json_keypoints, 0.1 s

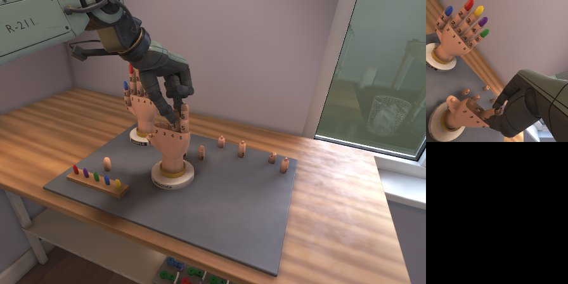R 604 -109 955, 2 -34 -94, 100 -2 3, 4, tips 18 39 148, 21 71 150, 8 54 76, -14 52 68. Base. Camera 143 -391 1206, 79 32 -52, 40 -91 6
{"arm": {"points": [601.6, -68.9, 1068.2, 592.3, -109.1, 954.9, 616.4, -109.6, 955.7], "thumb": [18.2, 39.4, 148.1], "index": [21.2, 71.3, 150.0], "middle": [8.1, 53.7, 75.9], "ring": [-13.5, 51.9, 67.6]}, "base": [0.0, 0.0, 0.000]}

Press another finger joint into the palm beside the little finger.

{"arm": {"points": [601.7, -69.3, 1063.1, 593.7, -109.3, 949.8, 613.7, -109.7, 950.3], "thumb": [22.6, 56.2, 143.2], "index": [23.6, 55.2, 144.6], "middle": [8.1, 53.9, 76.3], "ring": [-13.5, 52.0, 67.6]}}
